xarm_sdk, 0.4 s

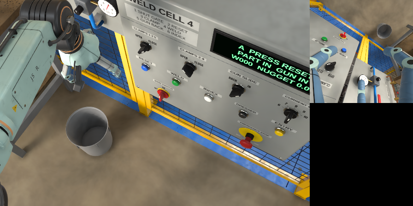R 418 113 1239, 23 0 -97, -6 100 -2, 107, tips 0 -64 147, 52 30 147, -52 30 147. Camera 138 -265 1941, 34 25 -91, 50 -86 -5
arm.set_servo_cartesian([417.6, 113.5, 1238.9, -179.1, 13.5, -176.2])
arm.set_gripper_position(641)
arm.move_thumb(0.0, -64.3, 146.6)
arm.move_index(52.1, 30.4, 146.7)
arm.move_middle(-52.1, 30.4, 146.7)

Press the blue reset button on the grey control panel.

arm.set_servo_cartesian([432.1, 107.1, 1188.3, -177.5, 29.5, -169.9])
arm.set_gripper_position(492)
arm.move_thumb(0.0, -52.3, 146.4)
arm.move_index(41.9, 23.8, 146.5)
arm.move_middle(-41.9, 23.7, 146.5)
